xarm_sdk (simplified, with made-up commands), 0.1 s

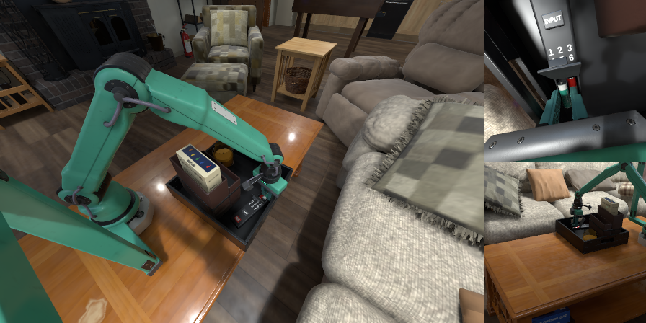R 354 -375 41, 4 -5 -100, 21 98 -4, 19. Camera 44 -475 584, 54 38 -75, 57 -82 0
arm.set_servo_cartesian([353.9, -374.9, 41.1, -178.0, 3.0, 168.0])
arm.set_gripper_position(149)

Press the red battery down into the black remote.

arm.set_servo_cartesian([354.2, -375.1, 41.6, -178.0, 3.0, 168.0])
arm.set_gripper_position(137)
